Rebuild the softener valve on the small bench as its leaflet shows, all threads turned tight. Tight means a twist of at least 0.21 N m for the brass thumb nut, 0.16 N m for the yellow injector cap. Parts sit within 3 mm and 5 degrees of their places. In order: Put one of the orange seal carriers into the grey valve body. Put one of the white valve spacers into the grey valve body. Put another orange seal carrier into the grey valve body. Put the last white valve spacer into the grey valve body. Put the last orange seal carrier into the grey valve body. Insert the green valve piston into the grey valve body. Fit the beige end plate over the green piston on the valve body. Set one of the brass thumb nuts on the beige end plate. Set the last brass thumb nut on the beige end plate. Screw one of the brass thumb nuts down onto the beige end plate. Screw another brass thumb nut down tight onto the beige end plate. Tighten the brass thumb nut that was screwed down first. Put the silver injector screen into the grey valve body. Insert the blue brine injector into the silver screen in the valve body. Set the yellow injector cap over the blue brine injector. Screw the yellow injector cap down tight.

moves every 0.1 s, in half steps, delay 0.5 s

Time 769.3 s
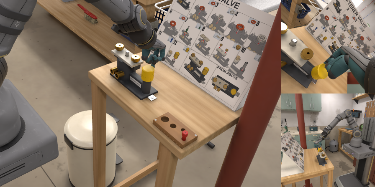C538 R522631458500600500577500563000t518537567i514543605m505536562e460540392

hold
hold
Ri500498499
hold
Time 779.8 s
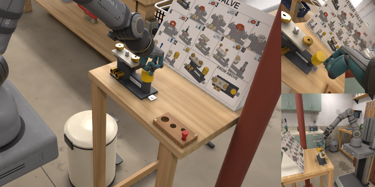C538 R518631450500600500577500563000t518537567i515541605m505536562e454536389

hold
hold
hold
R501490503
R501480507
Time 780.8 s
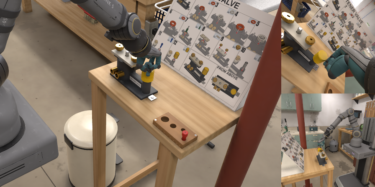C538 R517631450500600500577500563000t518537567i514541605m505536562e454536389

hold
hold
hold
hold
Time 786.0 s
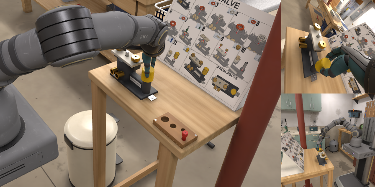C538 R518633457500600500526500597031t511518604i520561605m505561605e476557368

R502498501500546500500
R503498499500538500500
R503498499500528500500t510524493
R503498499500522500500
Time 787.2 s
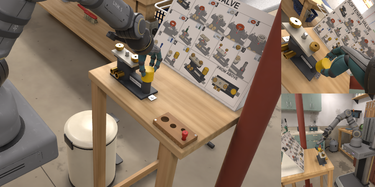C538 R517633457500600500567500574030t511518604i521560605m505561605e461540388

Rt500499500i500501500m500501500
Rt500498500i500502500m500502500
Rt500498500i500502500m500502500
Rt501494500i500506500m500506500
Rt501493500i500508500m500507500
Rt502494500
hold
Rt501499500i499501500
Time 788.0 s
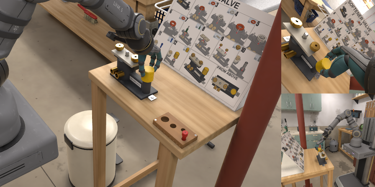C538 R517633457500600500567500574036t510515604i521563605m505563605e461540388

hold
hold
hold
hold
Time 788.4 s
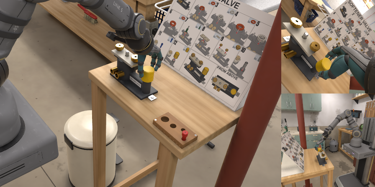C538 R517633457500600500567500574049t511509604i521570605m505570605e461540388

hold
R502496501
R500486500500502500500
R496472498500504500500
R480452496500508500500
R463436491500510500500
R443418487500510500500
R433414483500510500500
R441430486500510500500
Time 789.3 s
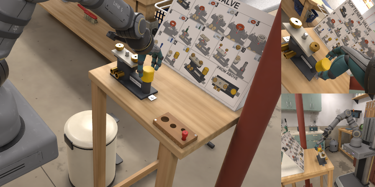C538 R517632457500600500568500573051t512508604i520571605m505571605e460539387

R454460490498508504500e424482505
R466472492498506504500e466494482
R474472494499504502500e489500459
R475468492500506500500
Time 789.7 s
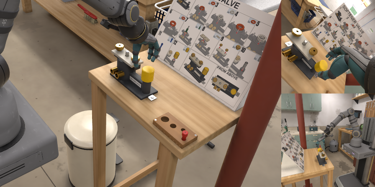C538 R511620455500600501572499570051t512508604i520571605m505571605e446532385

R474470494500508500500
R480478496
R490488498500504500500
R496496498
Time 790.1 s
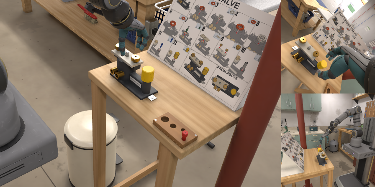C538 R503613454499600500575500566051t512508604i520571605m505571605e436530386

hold
hold
hold
hold
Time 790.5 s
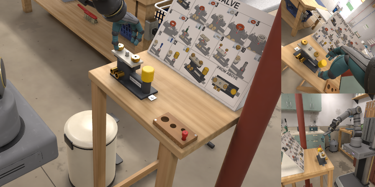C538 R499608453500600500578500563051t512508604i520571605m505571605e435530378

hold
hold
hold
hold
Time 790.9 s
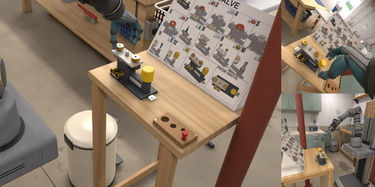C538 R498608452500600500578500563051t512508604i520571605m505571605e435530378

hold
hold
hold
hold
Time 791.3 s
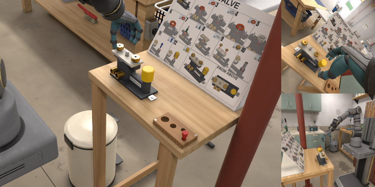C538 R498608453500600500578500563051t512508604i520571605m505571605e435530378

hold
hold
hold
hold
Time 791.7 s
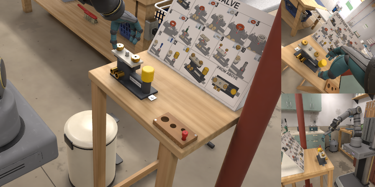C538 R498608453500600500578500563051t512508604i520571605m505571605e435530378

done
